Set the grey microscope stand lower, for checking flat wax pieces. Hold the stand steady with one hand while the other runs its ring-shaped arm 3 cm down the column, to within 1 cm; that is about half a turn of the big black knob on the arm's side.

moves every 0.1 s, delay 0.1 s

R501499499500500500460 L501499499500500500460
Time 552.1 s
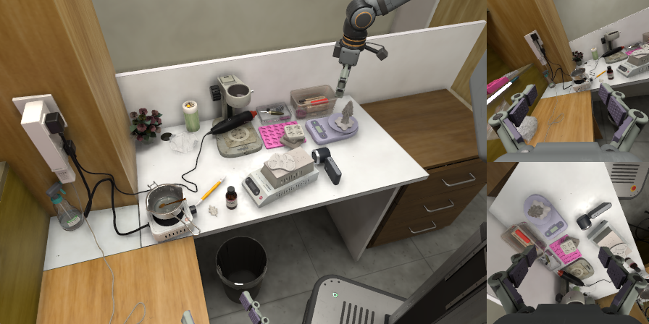C548 R581652471500600500464500407106e646547461 L489650304453507588583537541106e581597245

R497499501500500502460 L500500504500501499460
R491498502501500504460 L499501512500503498460
R479498506502499507500 L497503523499506497500
R467499508502499510460 L495504534499508495460
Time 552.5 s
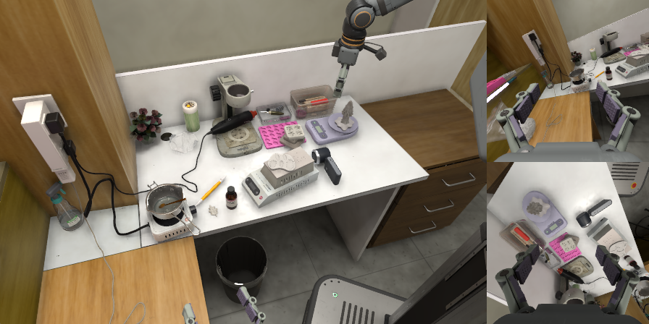C548 R578651471497600501464499407093e647550460 L489650307456508589585536539093e580598246

R455500510502499513460 L493505542498510494460
R447500510503499514466 L493505548498512493460
R441501510504499513500 L492505551497513493460
R438501509504499512500 L493504552497513492460
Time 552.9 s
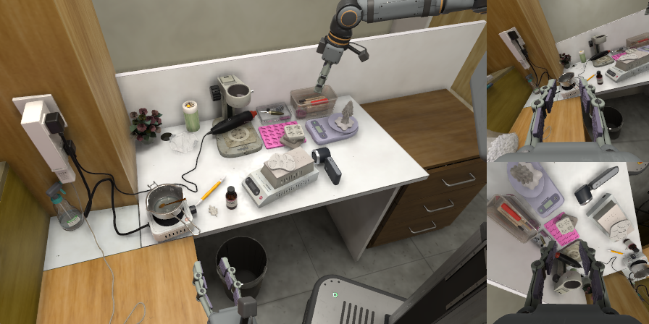C548 R562652475482598503466496406038e648573451 L487652323469513594592530527035e575603256

R438501508504499510500 L493503552496512491472
R438501508504499509500 L494503552496512491500
R439502508504499508500 L495502552495512491500
R439503507504499508500 L496501553495512491500
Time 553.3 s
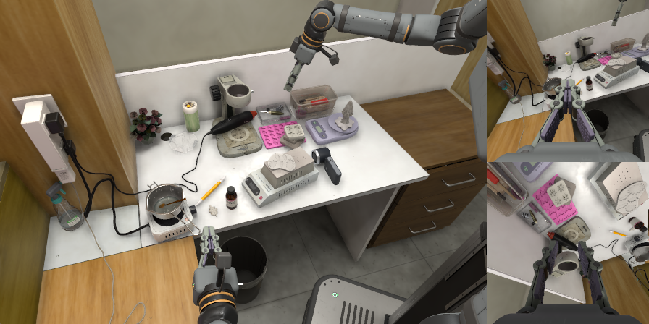C548 R536653479469595506468496405038e626595439 L483654345488520597598519509000e563608275

R439504507504499507500 L496499553494512491500
R439505506505499507500 L496498553494511491500
R441506506505499506500 L497496551493511491500
R444507504505500506500 L499496549493510491500
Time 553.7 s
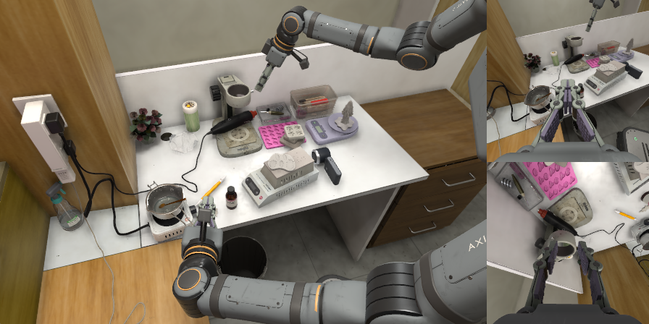C548 R515655482462592509470497405038e609598434 L482654363503526596600509495000e554607287

R453506503505500506500 L500495542494509493500
R465504502504500505500 L502495533495507495500
R480502501 L502495520496504497500
R493499501502500502500 L503496509498502498500
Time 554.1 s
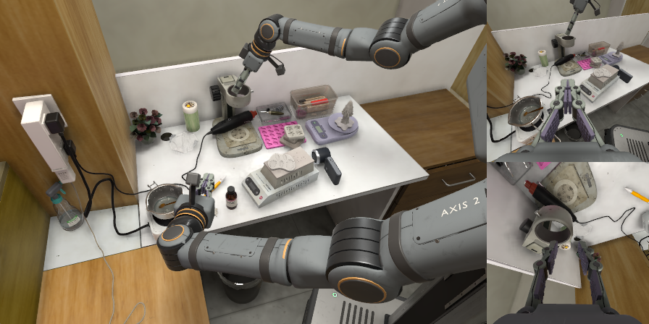C548 R498658483456589513470499404038e590593430 L481653379516533593599498483000e543600302

hold
R502498499
L501499498
hold
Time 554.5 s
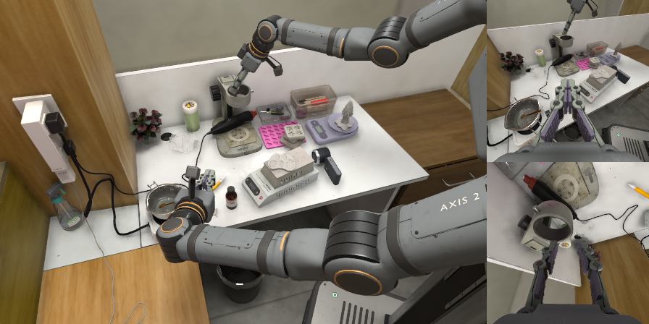C548 R498658483455588514470500404038e590593430 L482653380517533593598498483000e542600303

hold
hold
R502498499
R503497499 L502497498
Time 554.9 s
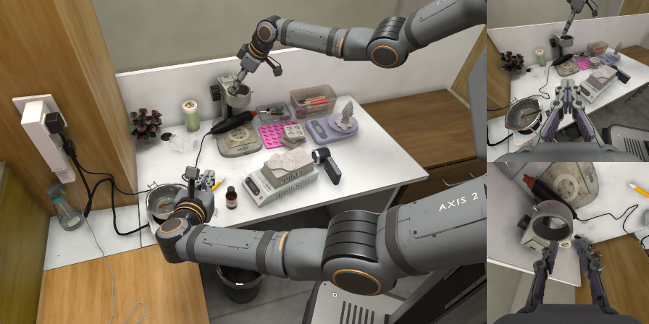C548 R497658483455588514470500404038e589593430 L481653380517533593599498483000e542599303

hold
hold
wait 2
L501498498
hold
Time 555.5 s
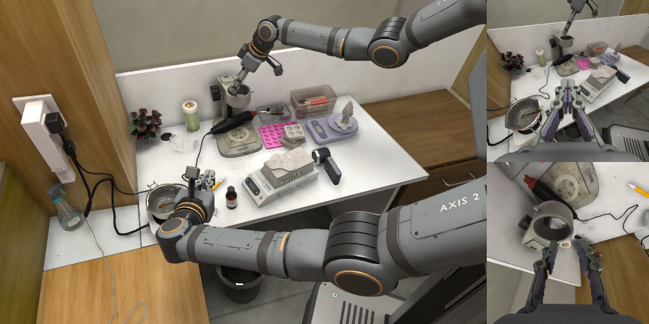C548 R498658483456588514470500405038e590593430 L482653380517533593599498483000e542600302

Re498502500 Le500504500
hold
R502498499e499506501 Le502509499
Re499507501 Le502509499
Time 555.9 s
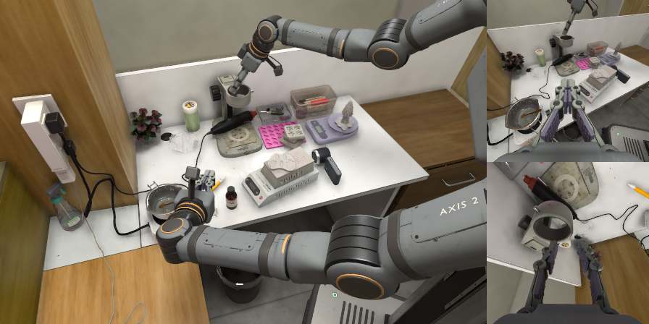C548 R498658483456588514470500405038e590594430 L482653379517534593599498483000e543601302

Re499509501 Le503512499
Re499509501 Le502512499
Re499510501 Le502513499
Re499511502 L501498499e502514499
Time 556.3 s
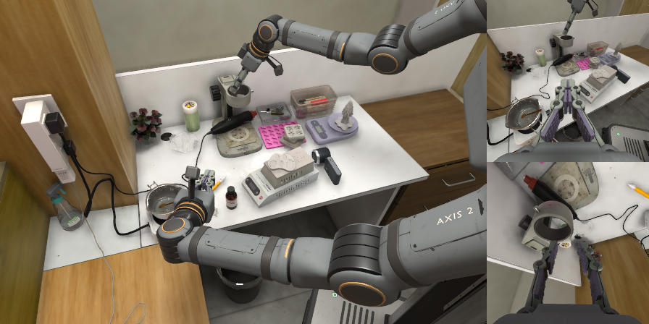C548 R498658483456588514470500405038e591599431 L482653379517534593599498483000e545607301

Re499512502 Le502516499
Re499513502 Le502517499
Re499514503 Le503518499
Re498515503 Le502519499
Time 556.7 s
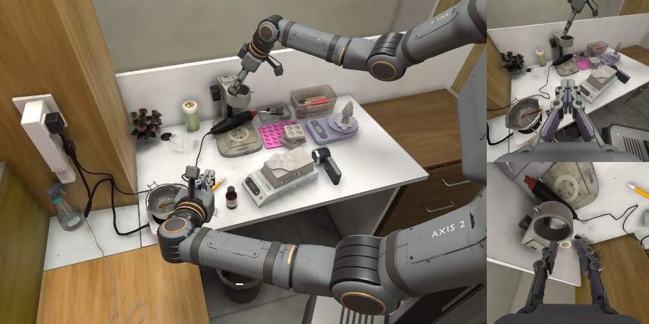C548 R498658483456588514470500405038e592603431 L482652380517534593599498483000e547612300

Re498516503 Le502520499
Re498517503 Le501521499
R500498499e498517503 Le501522499
Re497518504 Le501522499
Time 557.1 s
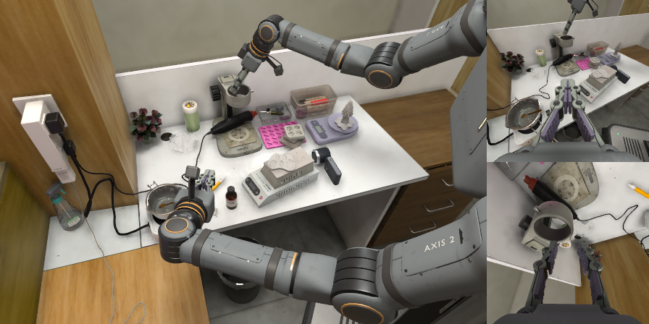C548 R498658483456588514470500405038e593611432 L482652380517534593599498483000e548622299

Re497518504 Le500523499
R501498499e497519504 L501498499e499523500
Re497519504 Le499523500
Re496518504 Le498523500
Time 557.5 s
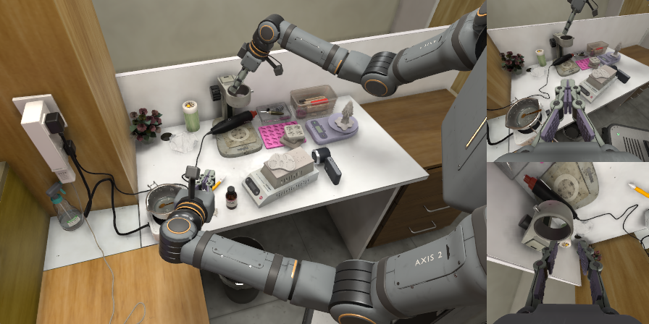C548 R498657483455588514470500405038e593619434 L482652379517534593599498483000e549631299

Re495518504 Le498523500
Re495518504 Le497523501
Re494518504 Le496523501
Re494518504 Le496522501
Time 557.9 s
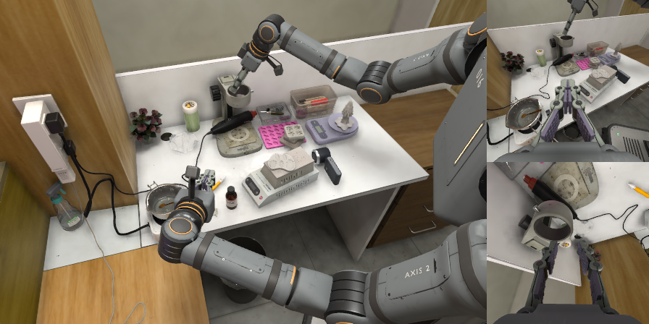C548 R498657483455588514470500405038e592626436 L482652379516534593599498483000e549640298

Re494517504 Le495522501
Re493517504 Le495521502
Re493516504 Le495521502
Re493516504 Le494520502
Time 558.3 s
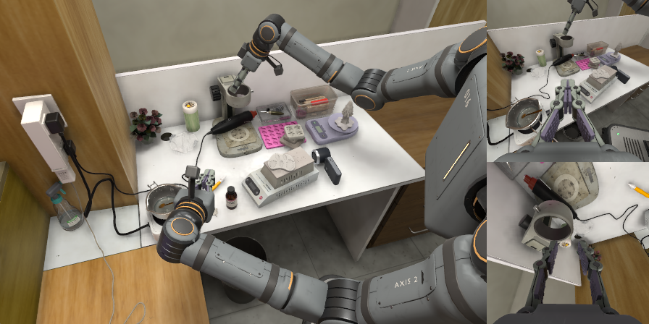C548 R498657483456588514470500405038e591633438 L482652379517534593599498483000e547648299

Re492515504 Le494520502
Re492515503 Le493520502
Re492515503 Le493520502
Re491515503 Le493520503
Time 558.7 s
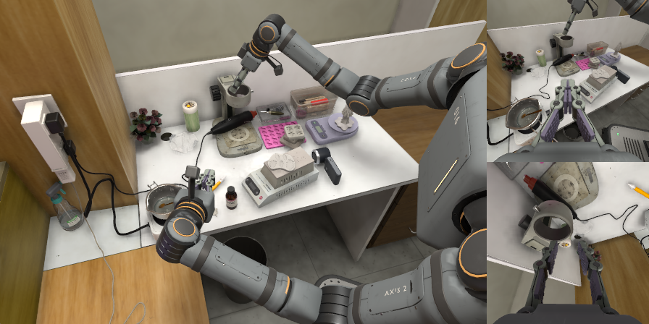C548 R498657483455588514470500405038e589638439 L482652380516534593599498483000e546654299

Re491515503 Le492520503
Re490515503 Le492519503
Re490514503 L501499499e491519503
Re490514502 Le491518503
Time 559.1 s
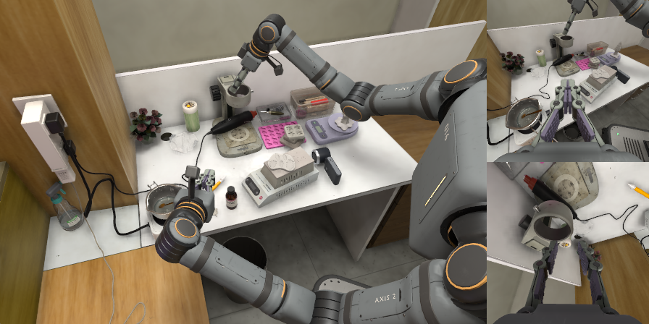C548 R498657483455588514470500405038e587644440 L482652380517534593599498483000e543662299

Re490513502 Le491518503
Re490513502 Le491517503
Re490512502 Le491517504
Re490512502 Le490516504
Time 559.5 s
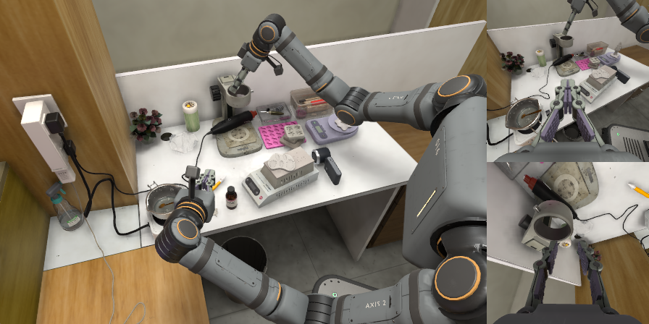C548 R498657483455588514470500405038e584650442 L482652380517534593599498483000e540671301

Re489512501 Le490516504
Re489512501 L501499499e490516504
Re489511501 Le490516504
Re489511501 Le490515504
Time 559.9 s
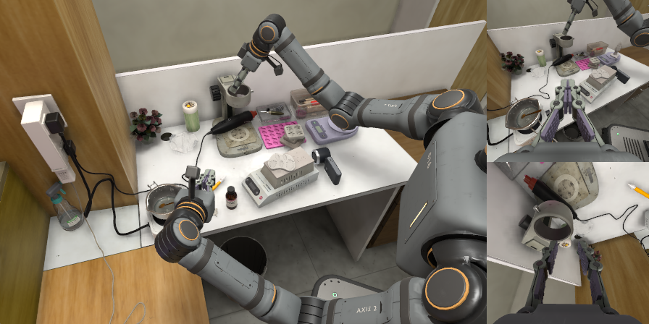C548 R498657483455588514470500405038e580655443 L482652380517534593599498483000e536677302

Re489510500 Le489515504
R501499499e490509500 Le490513504
Re491507500 Le492511504
Re492506500 Le493509503
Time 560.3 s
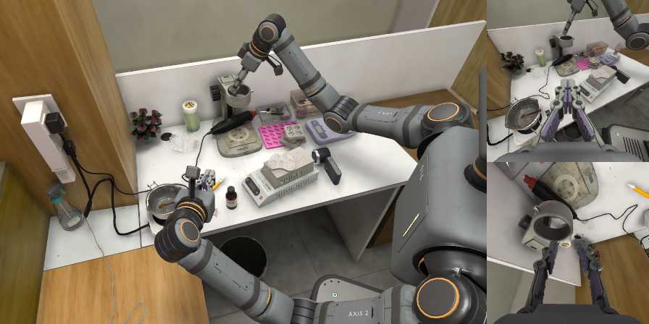C548 R498657483455588514470500405038e578658443 L482652380517534593599498483000e533681303

Re493505499 L501500499e493508503
Re493505499 Le494507503
Re494504499 Le494507503
Re494504499 Le495506502
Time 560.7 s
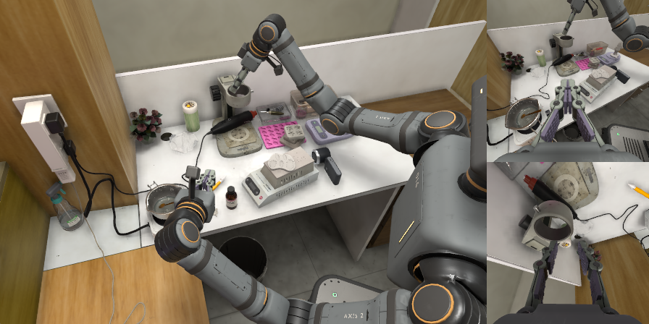C548 R498657483456588514470500405038e575661443 L482652380517534593599498483000e531685304

Re495503499 Le495505502
R501500499
Re496502499 Le497503502
hold
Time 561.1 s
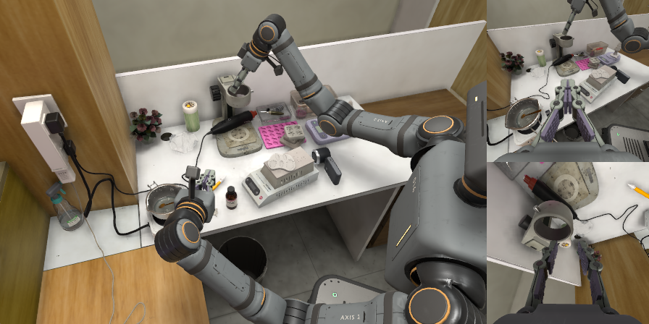C548 R498657483456588514470500405038e574662443 L482652380517534593599498483000e529687304

Re496502499 L501500499e497503502
hold
hold
hold
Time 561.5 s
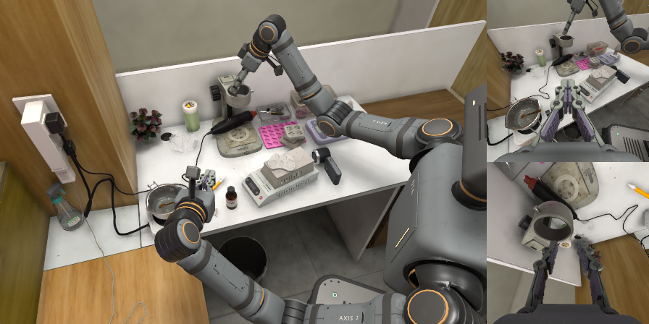C548 R498658483456588514470500405038e574662443 L482652380517534593599498483000e528688305

hold
R500504498
R499509497
R499516497
R500520498
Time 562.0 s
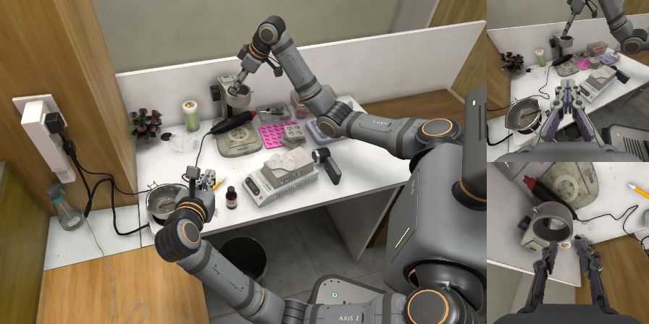C548 R497660483456588514470500405038e574664443 L482652380517533593599498483000e529688305

R500522499
R501523499
R501519498
R501515498
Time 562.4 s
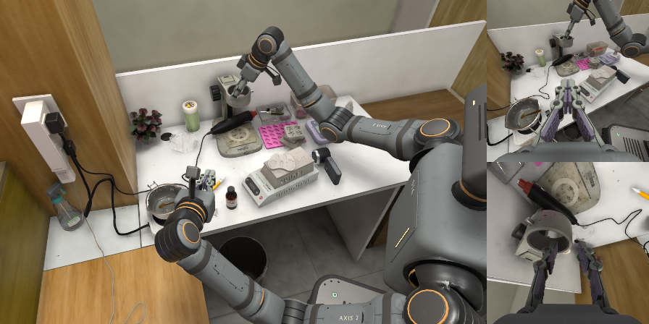C548 R497667483456588514470500405038e577668443 L482652380517534593599498483000e529688305

hold
R501503499
hold
hold
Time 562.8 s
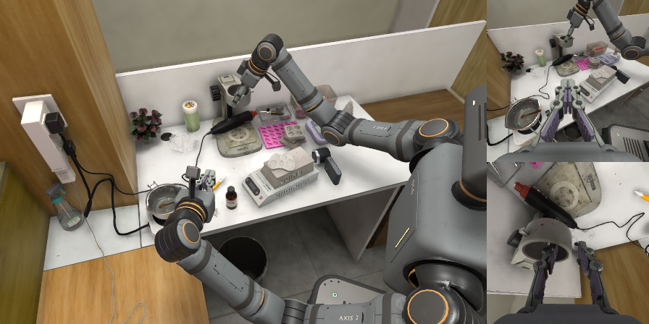C548 R497671483455588514470500405038e578671443 L482652380517534593599498483000e529688305

hold
R501498499500500500462
hold
hold
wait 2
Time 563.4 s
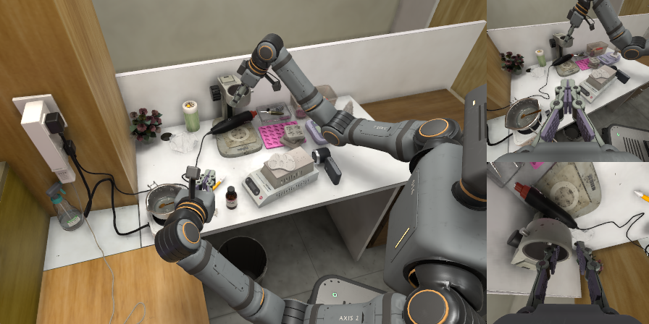C548 R497671482456588514470500405027e578671443 L482652380517534593599498483000e529688305

hold
R501499500
hold
hold
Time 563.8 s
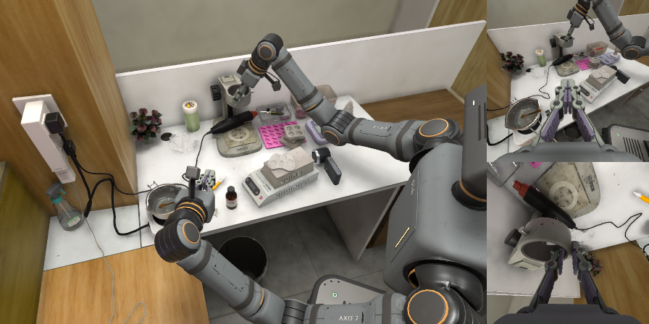C548 R497671482455589512472499404012e578671443 L482653380517534593599498483000e529688305

hold
R502498500
R502496500
R500495499501502500500
R498495498501504500500
R496495496501506500500
R494495494501508500500
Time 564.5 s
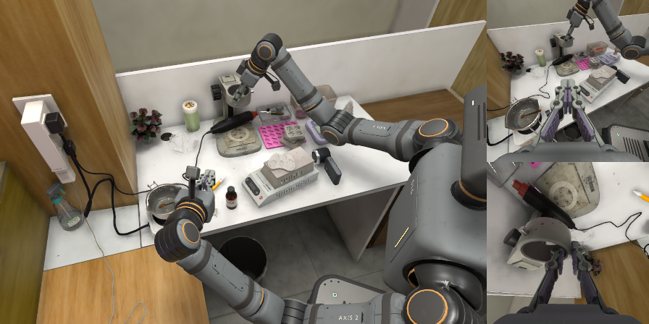C548 R497671482456589513470499405012e578670442 L482653380517534593599498483000e529688305

R492495493502510500500
R491495492501512500500
R491495492501514501500
R493495492501515501500
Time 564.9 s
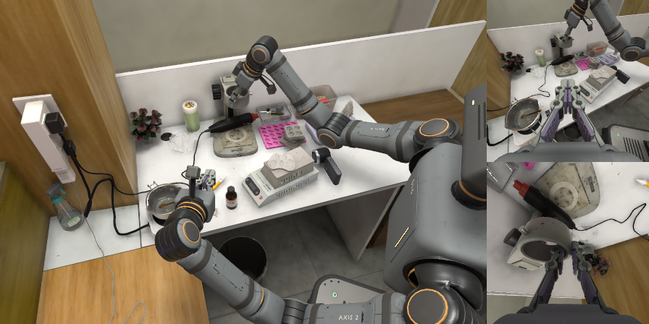C548 R493671481459589519456499410012e572670438 L482653380517534593599498483000e529688305

R495496492501515501500
R497496492501516500500
R497496492501516500500
R498496492502517500500
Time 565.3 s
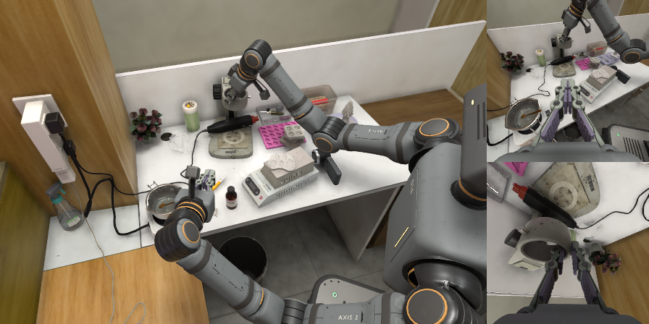C548 R491671479463589526441499420012e569671433 L482653380517534593599498483000e529688305

R498496492501517500500
R499496493501517500500
R500496493501517500500
R500496493502517500500
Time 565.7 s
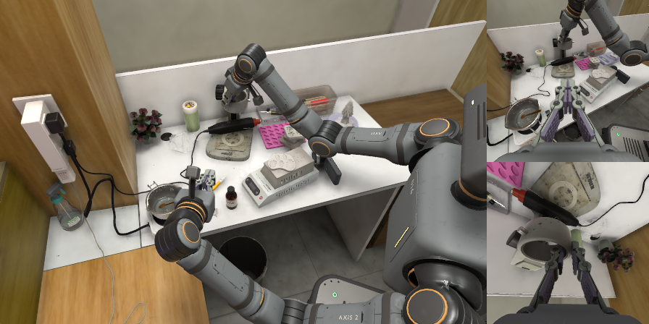C548 R490671477468589532428499431012e566670430 L482653380517534593599498483000e529688305

R500496492502517500500
R500496491501517499500
R500496491501517499500
R499497491501517499500
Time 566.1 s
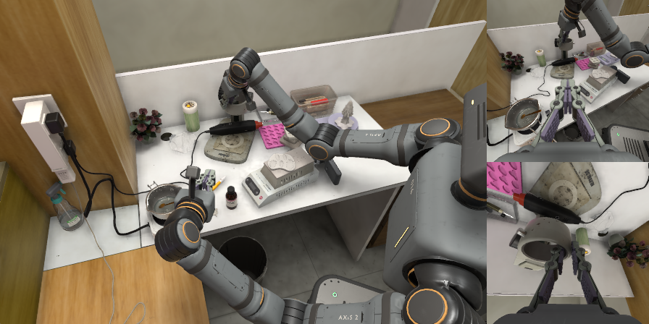C548 R489671475475589539416499446012e563669426 L482653380517534593599498483000e529688305

R499497490501517499500
R498497489501517499500
R497497488501517499500
R495497486501517499500
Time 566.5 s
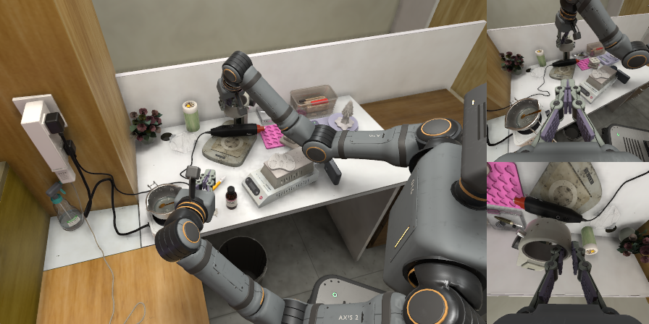C548 R489671473483589543407499464012e559667422 L482653380517534593599498483000e529688305

R492497483500516499500
R488497479500515499500
R485497476500513499500
R482497475500509499500
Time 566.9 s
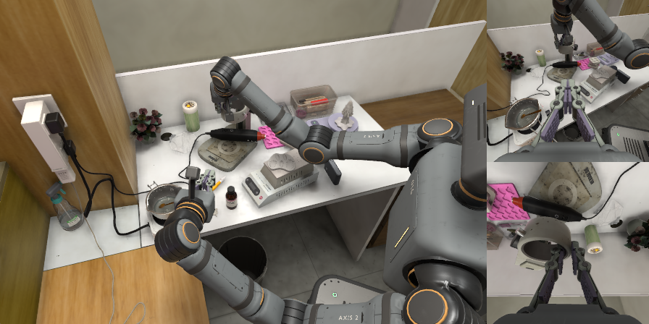C548 R485671468492588546401499484012e555663417 L482653380517534593599498483000e529688305

R480497475
R478497475
R476497474499497499500
R476496474499495500500
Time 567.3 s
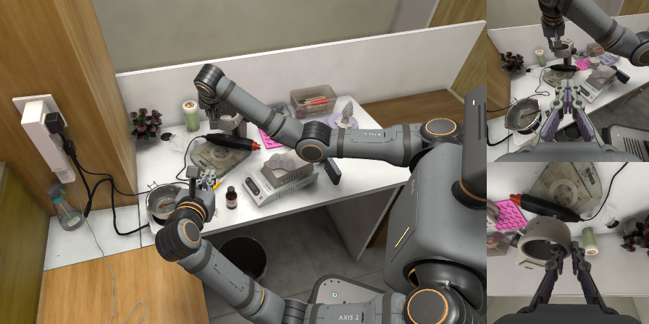C548 R478671460497588547400500493012e551654411 L482652380517534593599498483000e529688305

R479496477499494500500
R483496481500494500500
R486496484499494500500
R489496487
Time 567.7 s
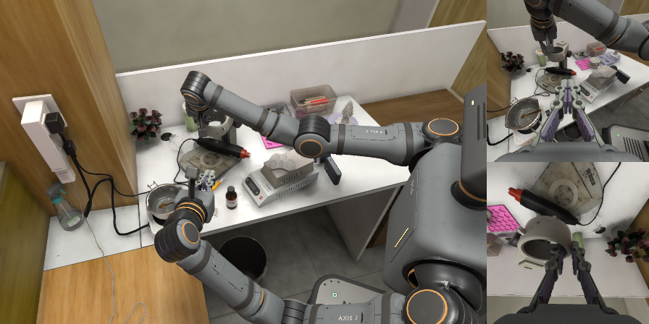C548 R469671452494588546401500487012e548644407 L482653380517534593599498483000e529688305

R494496490500496500500
R498496493
R501496495500498500500
R502496497
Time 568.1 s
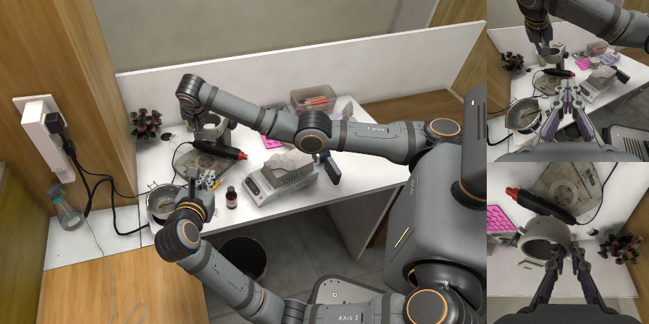C548 R466671450492588546401500484011e548642406 L482653380517534593599498483000e529688305

hold
hold
hold
hold
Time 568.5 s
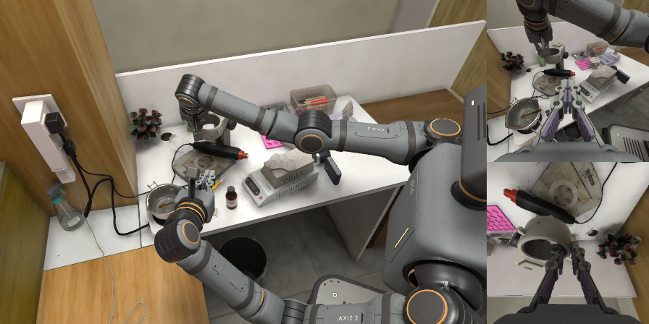C548 R466671450492588546401500484011e548641407 L482653380517533593599498483000e529688305

hold
hold
hold
hold
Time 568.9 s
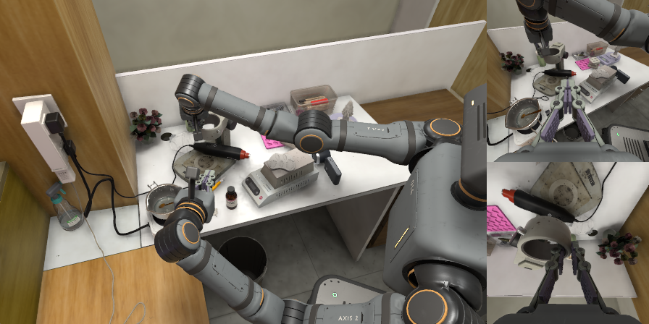C548 R466671450492589546401500484011e548641407 L482653380517533593599498483000e529688305

hold
hold
hold
hold
